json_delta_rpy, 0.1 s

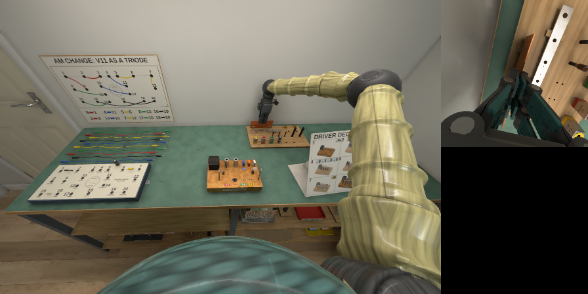R 916 -455 71, 0 0 -100, -99 17 0, 1. Base. Camera 130 -17 680, 69 -13 -71, -19 -98 0

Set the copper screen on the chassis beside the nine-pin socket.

{"arm": {"grip": 0.00}}
